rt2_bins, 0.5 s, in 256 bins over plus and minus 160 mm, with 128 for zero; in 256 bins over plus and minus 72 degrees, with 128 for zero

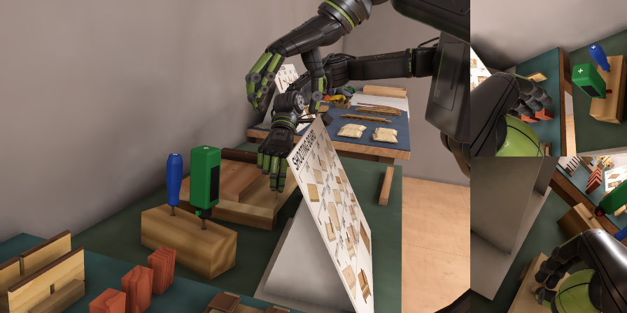R 457 98 85, 2 14 -99, 9 99 14, 4, tips 15 38 124, 24 56 126, 6 57 125, -10 40 64, -21 39 58. L 439 395 321, 1 0 -100, -98 -20 -1, 73, tips 15 -3 124, 21 -91 126, 4 -90 125, -13 -91 122, -27 -93 108. Base. Camera 399 1058 408, 17 -95 -26, -98 -19 7

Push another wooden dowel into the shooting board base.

0 132 143 138 115 129 129 218 128 126 128 128 129 128 128 129 128 128 128 130 128 128 129 128 128 128 128 128 128 62 128 128 128 128 128 128 128 128 128 128 128 128 128 128 128 128 128 128
